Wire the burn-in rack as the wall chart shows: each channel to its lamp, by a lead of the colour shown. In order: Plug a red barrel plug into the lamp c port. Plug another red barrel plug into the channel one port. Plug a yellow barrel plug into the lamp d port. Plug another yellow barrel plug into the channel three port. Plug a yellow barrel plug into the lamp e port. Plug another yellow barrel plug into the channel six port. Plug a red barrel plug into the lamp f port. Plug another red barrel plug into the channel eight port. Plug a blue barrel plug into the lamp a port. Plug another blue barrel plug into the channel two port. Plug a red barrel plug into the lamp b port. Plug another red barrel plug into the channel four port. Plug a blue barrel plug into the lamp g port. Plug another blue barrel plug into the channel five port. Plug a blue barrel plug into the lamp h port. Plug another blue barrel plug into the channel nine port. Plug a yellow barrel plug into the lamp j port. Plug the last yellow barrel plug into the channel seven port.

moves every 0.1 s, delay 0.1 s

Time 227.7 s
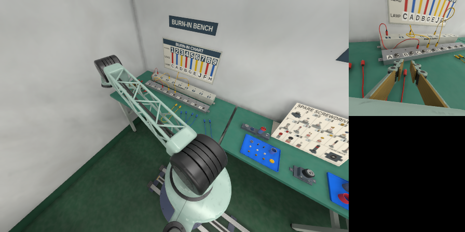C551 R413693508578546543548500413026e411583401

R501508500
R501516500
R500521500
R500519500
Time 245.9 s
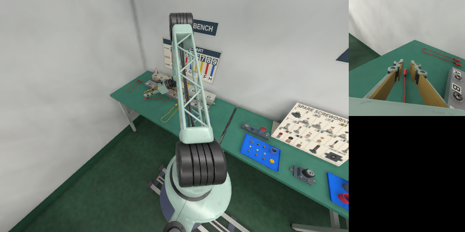C551 R429694480411547501501500600026e508546435

R500520501
R500519500500499500500
R500514500
R500512499
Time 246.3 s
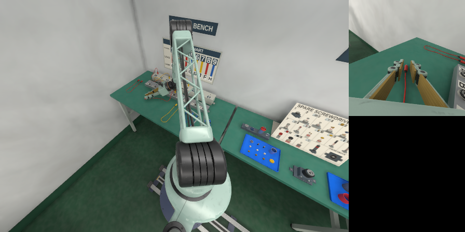C551 R429703479411546498498500600026e508554437

R500507500
R500504500
hold
R500500500
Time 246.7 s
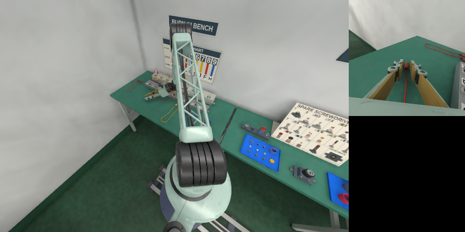C551 R429705479411546499499500600026e507555437

hold
hold
R500500500500500500474
hold
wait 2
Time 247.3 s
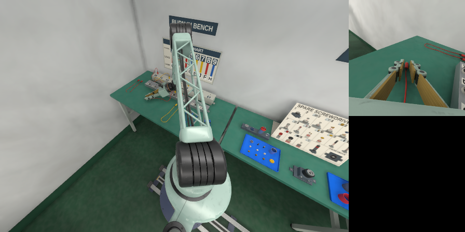C551 R429705479411546499499500600013e507555437

hold
hold
R501499500
R508491500
R516481500
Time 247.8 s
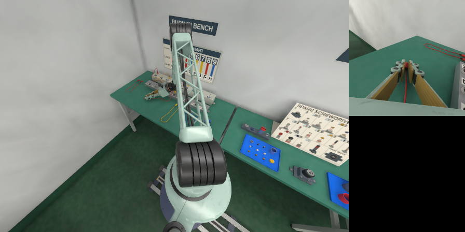C551 R430704479411546499499500600012e509554437

R526469501500499499500
R531462502501498499500
R535458502502497499500
R536458501503497499500
